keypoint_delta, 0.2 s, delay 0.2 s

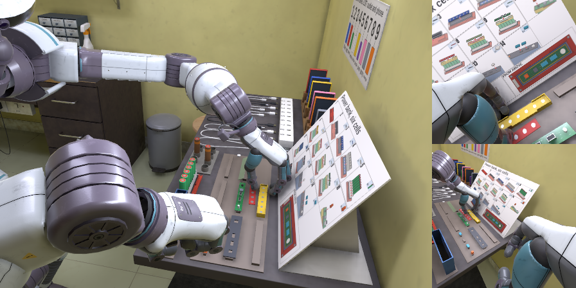R -33 409 369, -12 95 28, 93 1 36, 11, tips 24 36 133, 26 80 135, 9 54 92. L 156 551 731, -1 100 1, -98 -1 19, 29, tips 21 -33 153, 30 -83 155, 6 -82 154. Base. Camera 578, 2 50 87, 100 -4 0

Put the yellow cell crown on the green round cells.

R500500500t500499500i500500500m500500500 L500502500509499498490499501t500495500i500505500m500504501 B500500500
